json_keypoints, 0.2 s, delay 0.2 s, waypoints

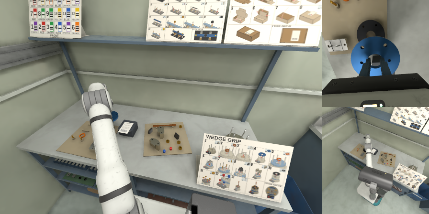R 481 -559 173, 0 0 -100, 0 -100 0, 25. Base. Head -77 36. Camera -57 64 780, 18 -79 -59, -98 -22 0
{"arm": {"points": [481.3, -559.2, 293.2, 480.6, -536.4, 173.3, 480.8, -581.0, 173.2]}, "base": [0.0, 0.0, 0.000], "head": [-1.350, 0.625]}

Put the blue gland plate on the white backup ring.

{"arm": {"points": [481.2, -559.6, 294.4, 480.6, -531.4, 174.7, 481.1, -585.5, 174.2]}, "base": [-3.7, 0.0, 0.000], "head": [-1.346, 0.625]}
